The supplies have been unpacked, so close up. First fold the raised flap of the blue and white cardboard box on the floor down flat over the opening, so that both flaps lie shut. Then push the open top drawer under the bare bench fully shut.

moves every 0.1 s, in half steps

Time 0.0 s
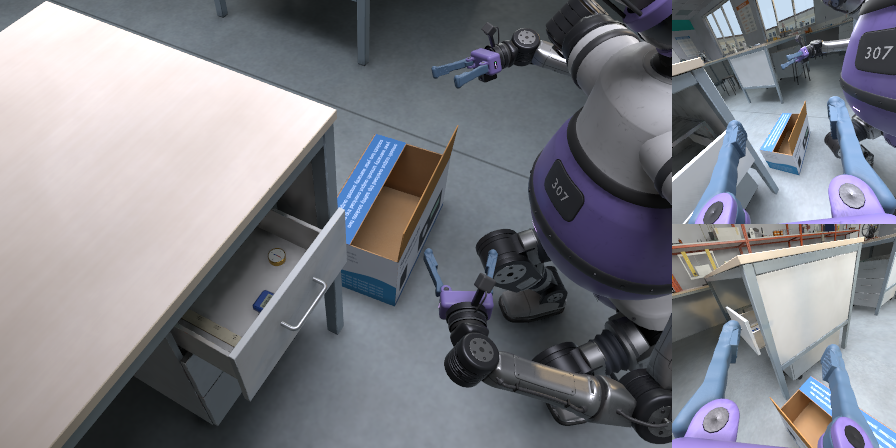C553 R557741542409507460467543584100e678742527 L550734410504507600600500496100e624753344

hold
R498508499501500496500
R498520501502500492500
R495538503504500485500e497500512
R493558502508500475494e491508512
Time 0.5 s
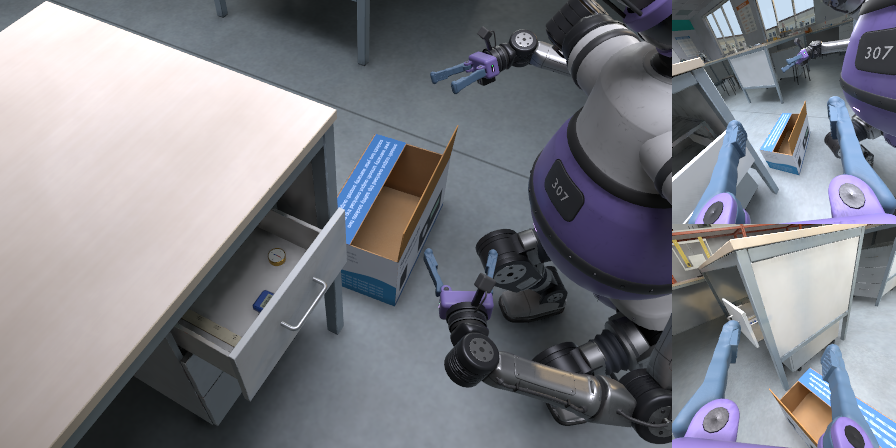C553 R556747543410516460470543585096e678742529 L550734410504507600600500496100e624753344

R491576502510500470500e492504525
R491592502513500466482e494496538
R494602500517500467500
R496610499519502468475
R499612496521502468500
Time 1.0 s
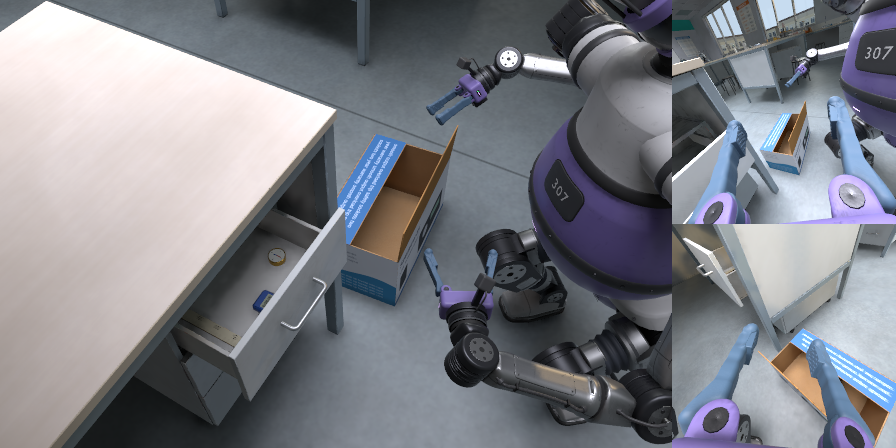C553 R554774542419547466483538591055e675742536 L550734410504507600600500496100e624753344

R502612492522502473469
R507612487524502477500
R514610485525502482460
R517608482526500486500
R522608479527500491500
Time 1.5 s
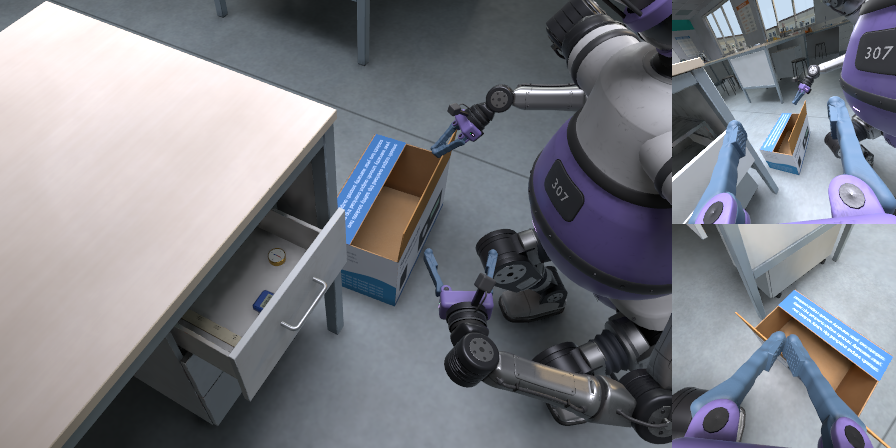C553 R557804538428567480489518598000e672748530 L550734410504507600600500496100e624753344

R523606475529500493500e498510460
R525604474532500498500e500504477
R522598479531498502500e495506488
R517590484528498505500e487512493
R509572490523498506500e483514495
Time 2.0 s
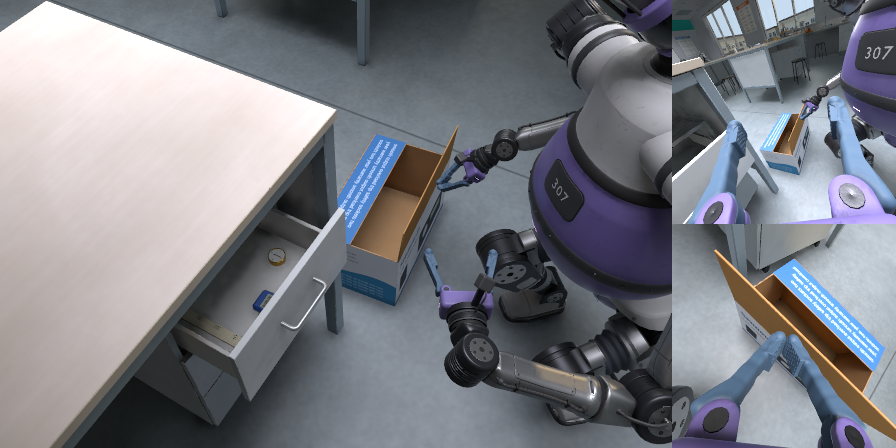C553 R562831533428569498488491599000e670750524 L550734410504507600600500496100e624753344

R503550497517498505500e483514494
R500528500510498503500e489510493
hold
R499502502
hold
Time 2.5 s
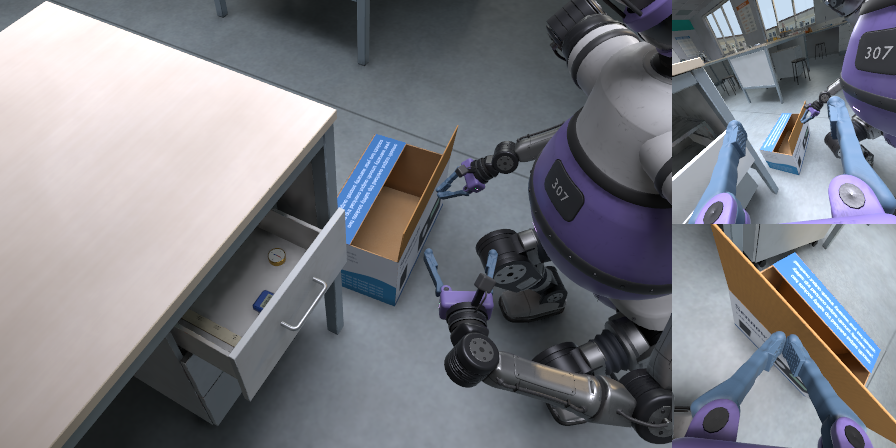C553 R562837533426568501487484598000e668752524 L550734410504507600600500496100e624753344

hold
R500508500502500501500
R499520502504498501500
R495536503504496501500
R490550506506494500500
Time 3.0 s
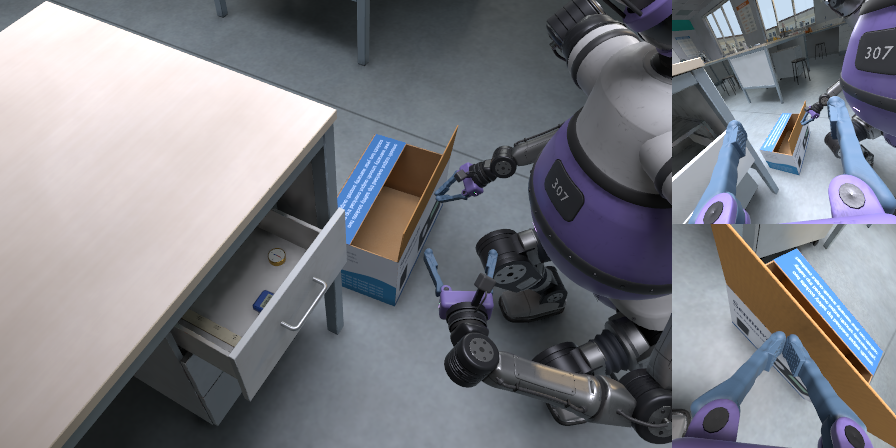C553 R562843533426567502485481597000e665754525 L550734410504507600600500496100e624753344

R481554511509492498500
R469546517509492498500
R455526521508492500500
R444506527506494502500
R436500531503498503500
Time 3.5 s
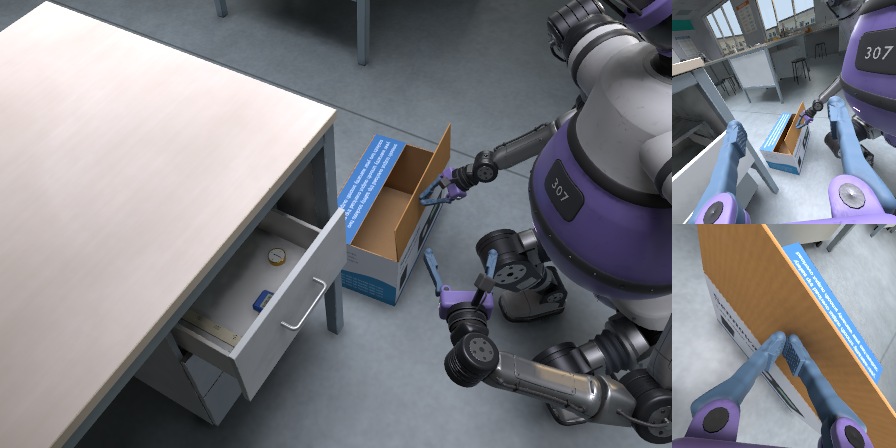C553 R550850539425567502479475594000e653760533 L550734410504507600600500496100e624753344

R434506532501500504500
R435518529
R437528527499500502500
R444540525499500502500
R453552523499500502500
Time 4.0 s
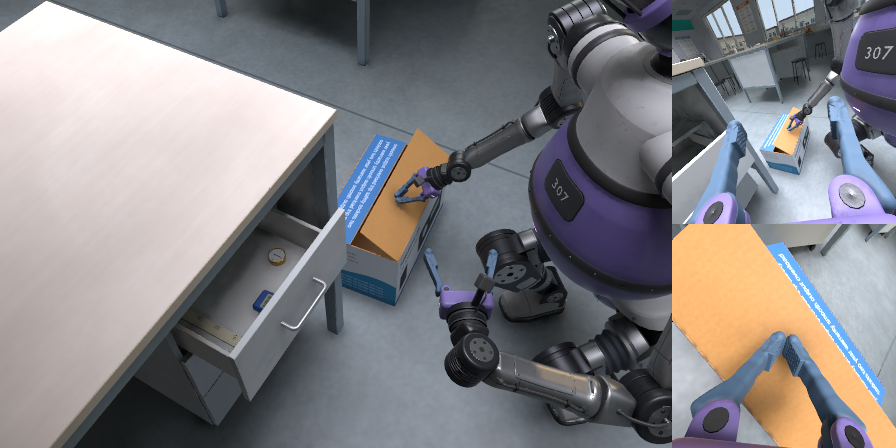C553 R534857546423564502480474594000e633765542 L550734410504507600600500496100e624753344

R464552518499500502500
R476546514
R485534509
R492522506
R498514501
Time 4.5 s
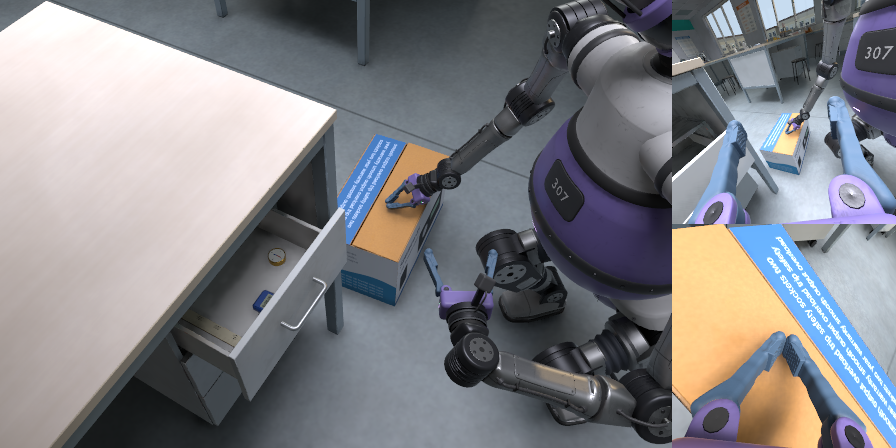C553 R528868549423563501480474595000e614765546 L550734410504507600600500496100e624753344

R499510502
R500506500
hold
R500502500
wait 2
R495498495500498500500
R489490487500492500500
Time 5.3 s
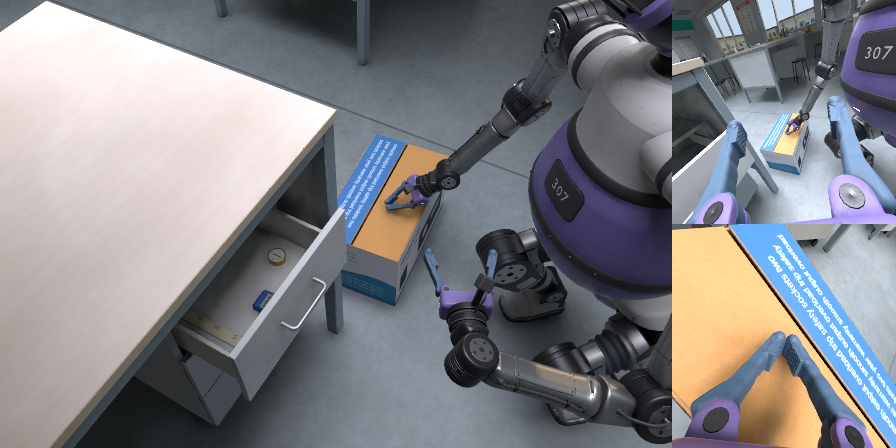C553 R527868548423564500479474594000e612765546 L550734410504507600600500496100e624753344

R478476474498484499500
R469462461497478497500
R465450443495472497500e493476550
R464440431495468497500e484470556
R468436424497466495500e484472547
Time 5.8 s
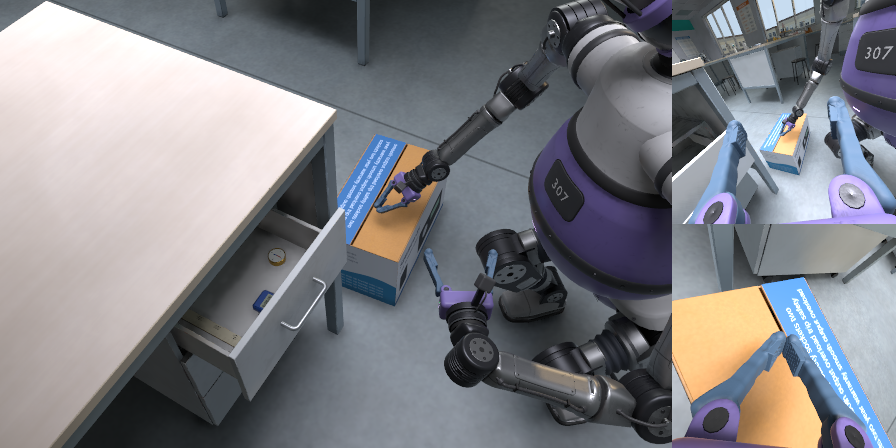C553 R518855534427565480456478587000e611760556 L550734410504507600600500496100e624753344

R472436418499468498500
R476436417501470498500
R478436416501470498500e490490514
R483436415502472501500e493498502
R488438412504474501500e495502495
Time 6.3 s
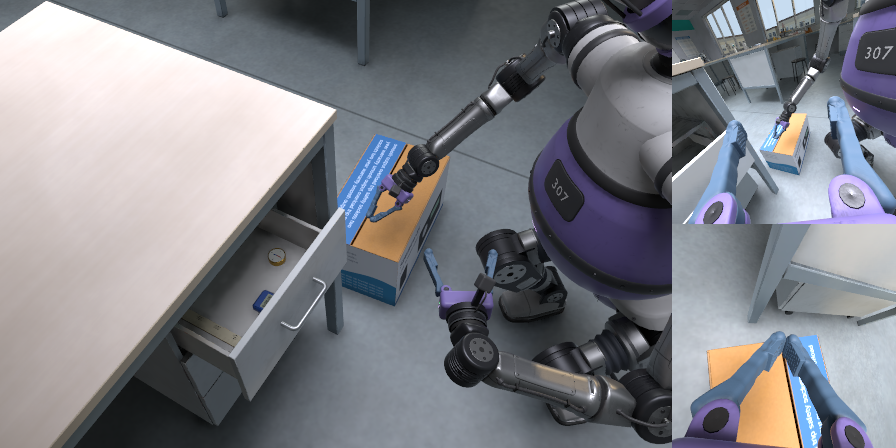C553 R513838511436567462434477572000e609757561 L550734410504507600600500496100e624753344

R487438414506476502500
R489438415508478502500
R492440413510480503500
R492442413511480505500
R489442415511482505500e480516466
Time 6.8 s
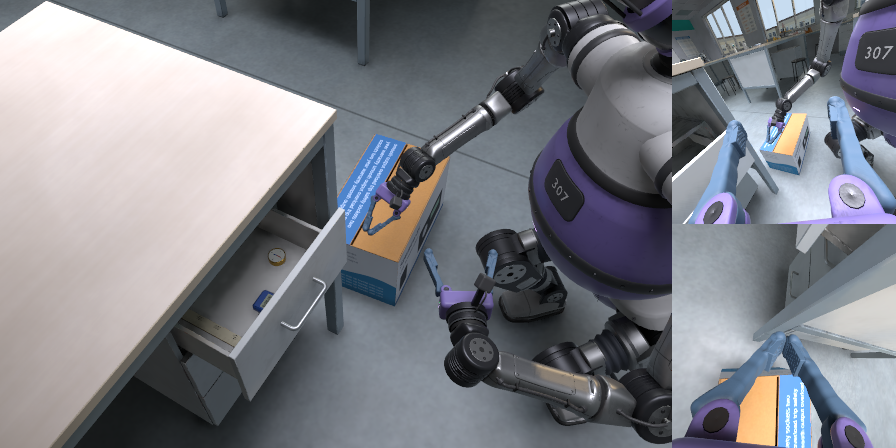C553 R510823490442569457423470556000e608761554 L550734410504507600600500496100e624753344

R489442415513484505500e477516463
R489442415514486508500e475518452
R489442415516488508500e473518445
R485442415518490509500e467516438
R483442415520490509500e462512432
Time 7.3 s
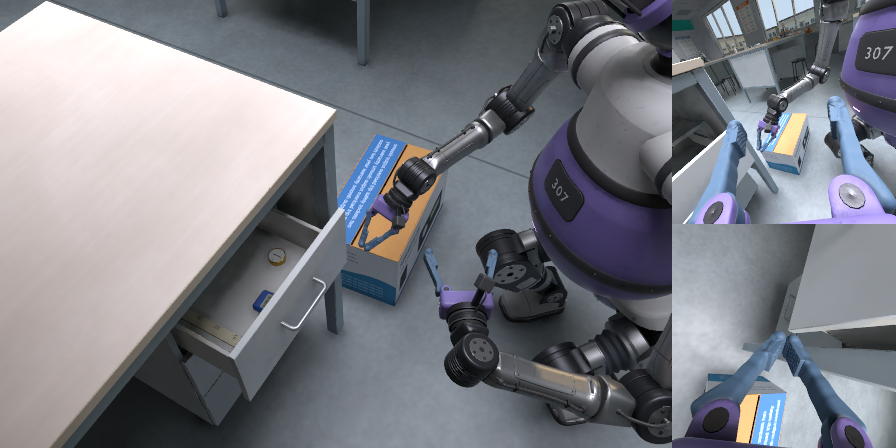C553 R507807466442571460419457541000e601766540 L550734410504507600600500496100e624753344

R478442416520492511500e458508429
R475442419521494514500e455504426
R471444420523494514500e452498422
R467442421525496515500e447490418
R460442424525498517500e445482418
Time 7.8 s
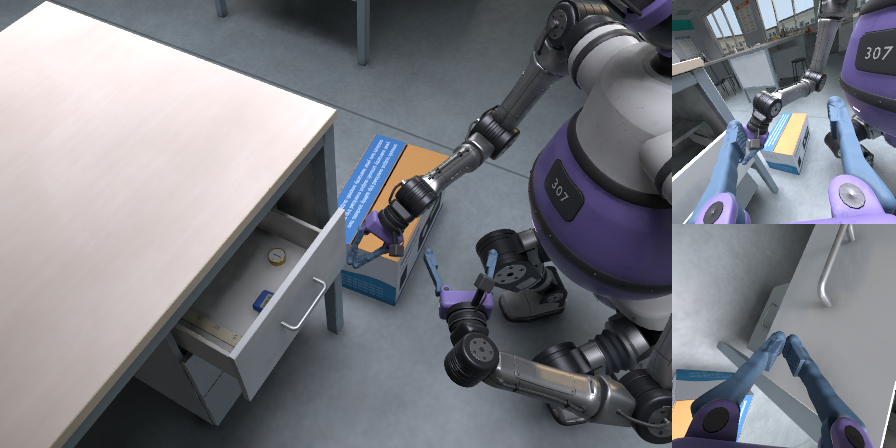C553 R499790442434570473425438523000e588766519 L550734410504507600600500496100e624753344

R455444426527498517500e443474417
R453448434527498517500e446468422
R453454442525500517500e452464432
R462464457519500513500
R472476472512500509500
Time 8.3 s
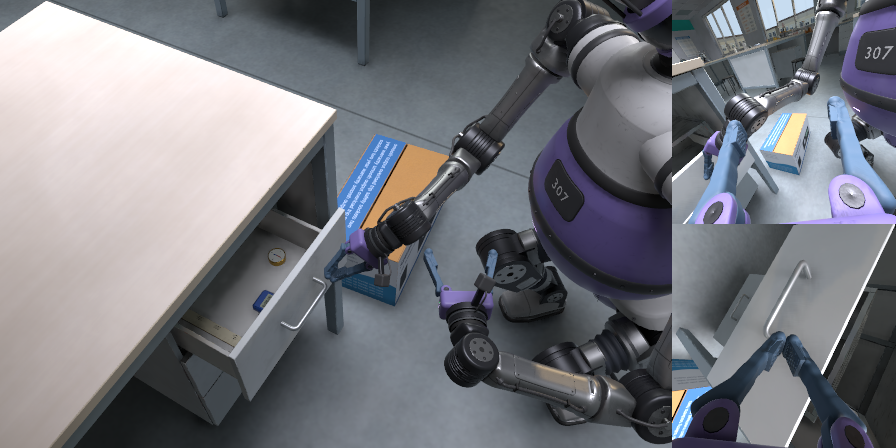C553 R487778427425564488434425508000e574757499 L550734410504507600600500496100e624753344

R485488488507500506500
R495496495
hold
hold
R499500502
R492502506
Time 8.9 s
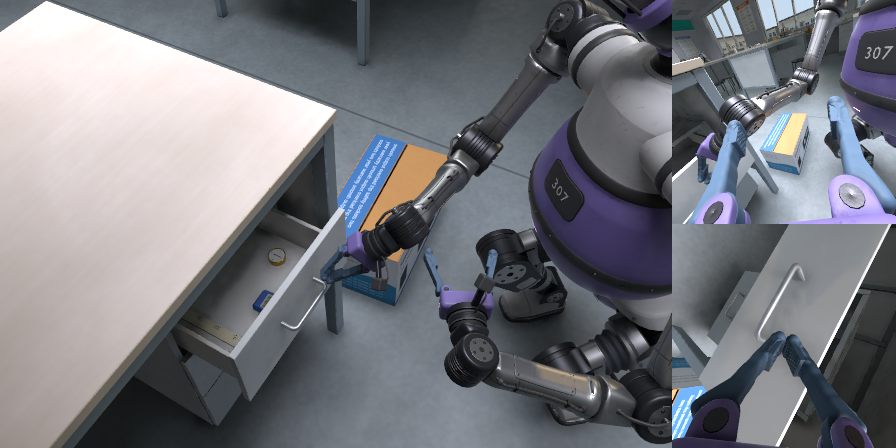C553 R485777425423563489436424506000e572756497 L550734410504507600600500496100e624753344

R483504510
R478504515
R475504516
R473504516
R469500517499502502500
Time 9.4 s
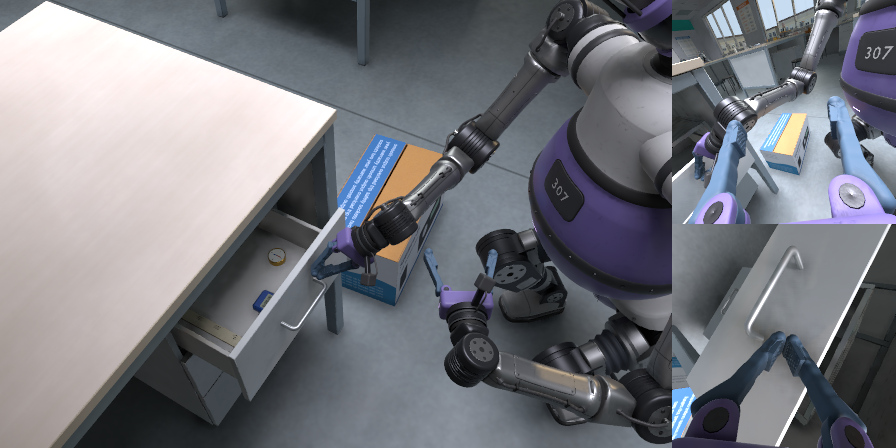C553 R480778429424564489436424506000e570755498 L550734410504507600600500496100e624753344

R459500524499506504500
R448500532501510504500
R441498538501512504500e472480503
R433498543500512506500e468476504
R430498546500512506500
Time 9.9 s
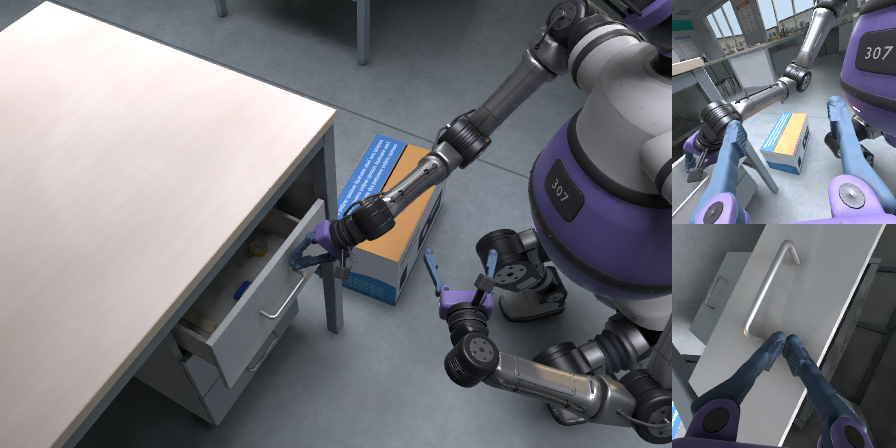C553 R468778436421561494439422511000e564750498 L550734410504507600600500496100e624753344

R433498545500514506500
R433498545500514506500
R433498543500512506500
R440498540498512506500
R450498535499510504500
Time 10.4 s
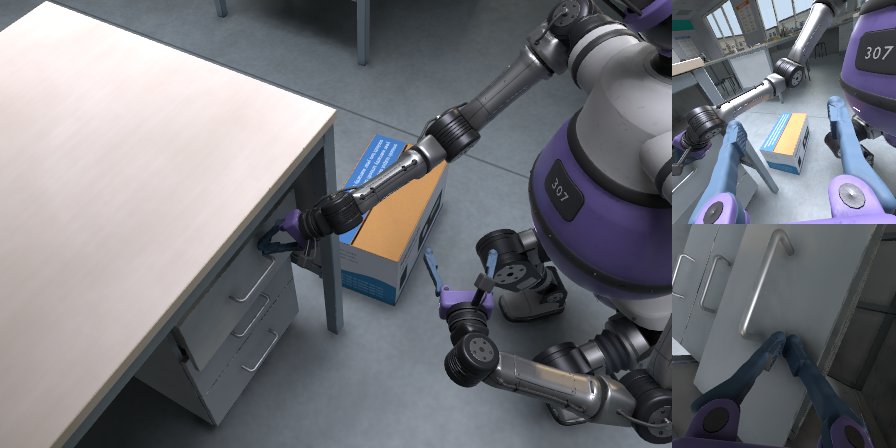C553 R449777447417556504445418518000e557742495 L550734410504507600600500496100e624753344

R462498525501508502500
R475498518
R487500511499502502500
hold
R497500503
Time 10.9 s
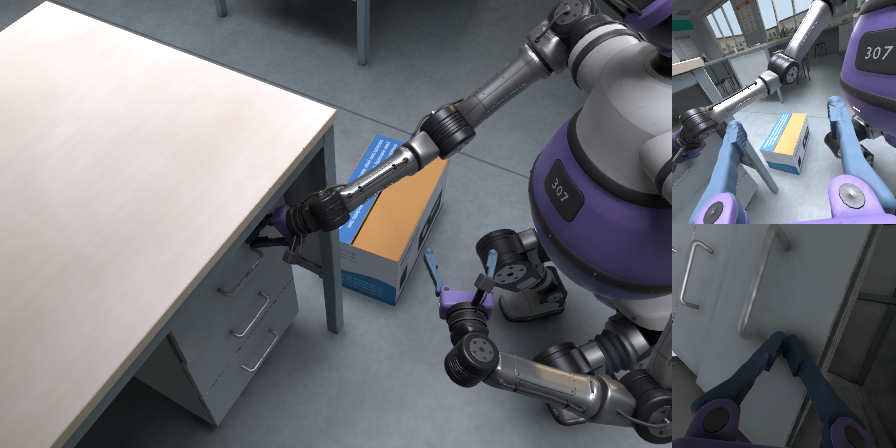C553 R443777451417555507447418520000e554738494 L550734410504507600600500496100e624753344

hold
hold
R495500505
R492500506
R490500508
R490500506
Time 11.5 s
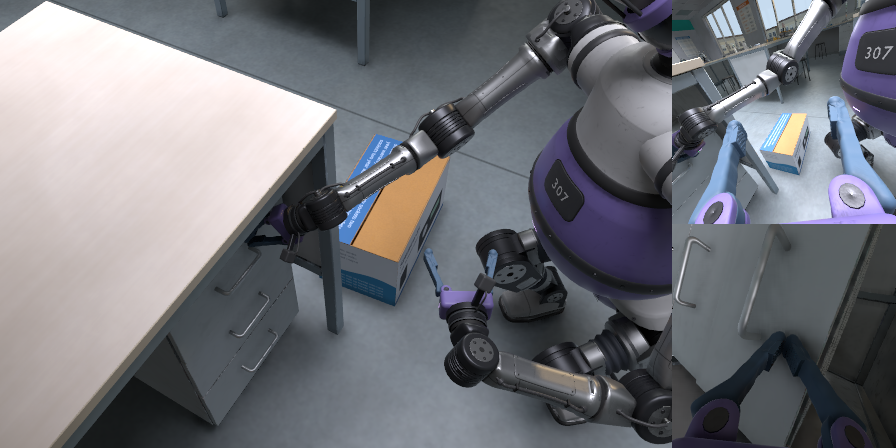C553 R442777452417555507447417520000e553737493 L550734410504507600600500496100e624753344

R490500506
R493500504
R493498504
R488498505
R500500500
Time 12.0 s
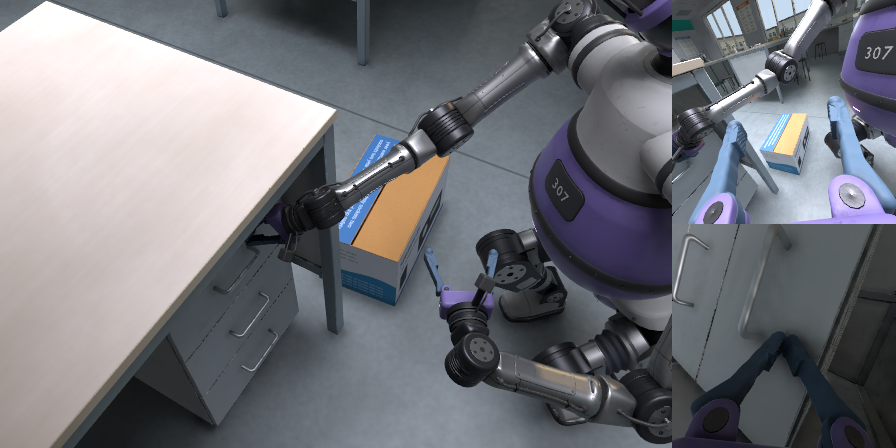C553 R441777452417555507447418520000e552736493 L550734410504507600600500496100e624753344

hold
hold
hold
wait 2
R512498493500498500500
R527498482501494498526
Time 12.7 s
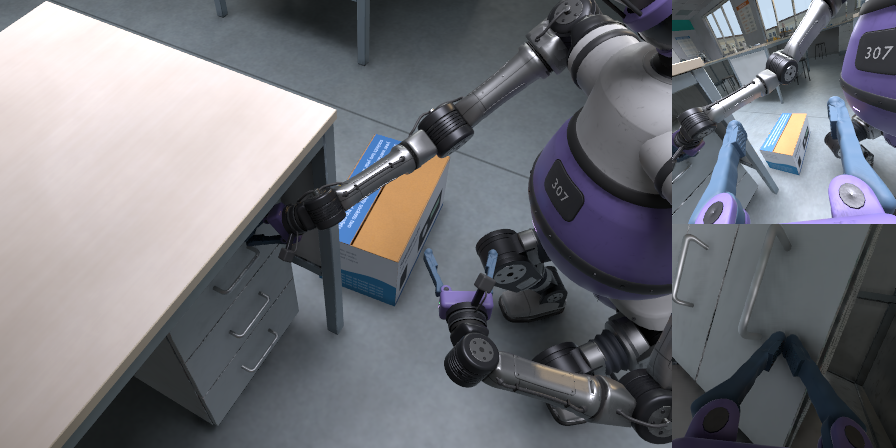C553 R442777452417555507447417520000e553737494 L550734410504507600600500496100e624753344

R549498469502490494500
R566496459500486494540
R581492451500484494540
R588486448500484492540e535540515
R583482449500484492540
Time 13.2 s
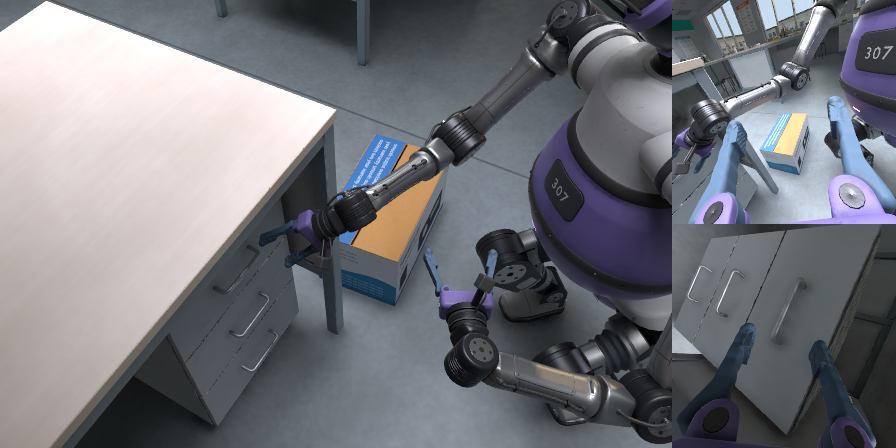C553 R461775440420560496440421513081e562749498 L550734410504507600600500496100e624753344

R571482456500484492519
R555486465502488494500
R535492476501492496500
R517496490
hold
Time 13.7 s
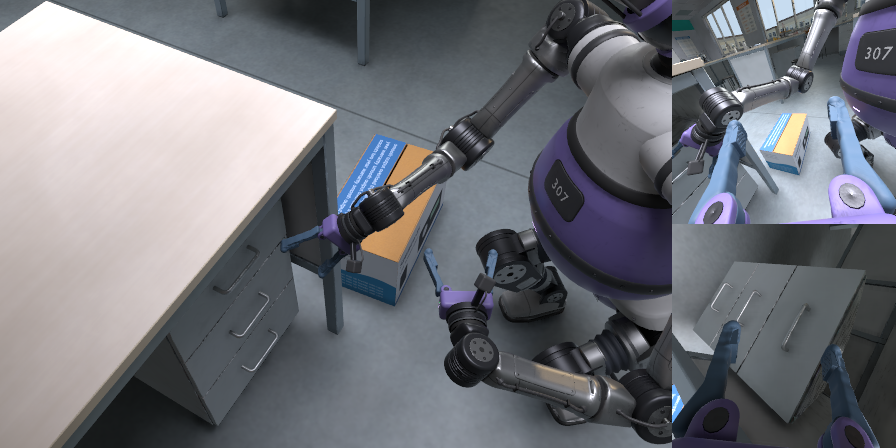C553 R473771433423563489436423506100e567753498 L550734410504507600600500496100e624753344

hold
hold
hold
hold
hold
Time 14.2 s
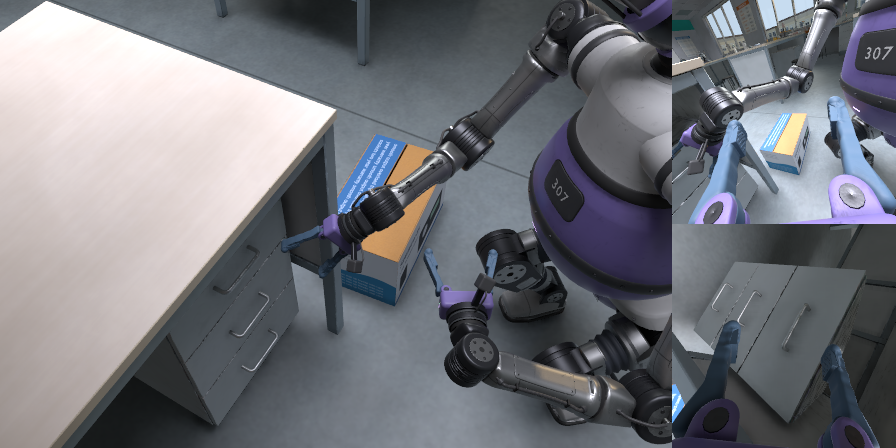C553 R473771433423563489436423506100e567753498 L550734410504507600600500496100e624753344

hold
hold
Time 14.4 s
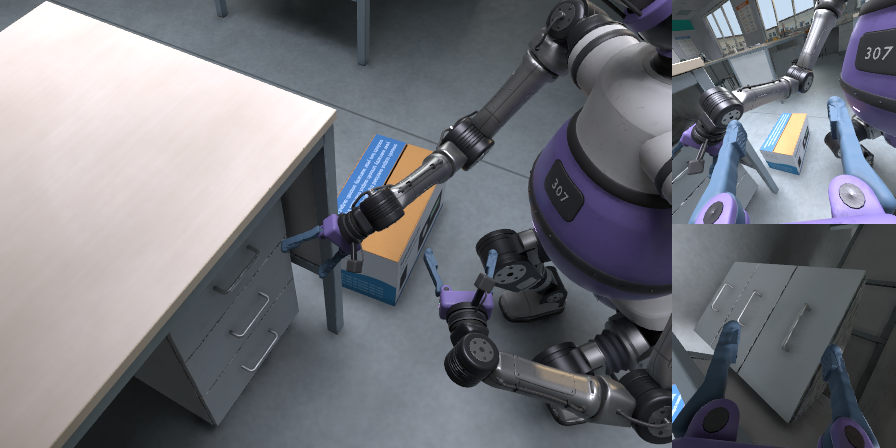C553 R473771433423563489436423506100e567753498 L550734410504507600600500496100e624753344

hold
hold
hold
hold
hold
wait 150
done
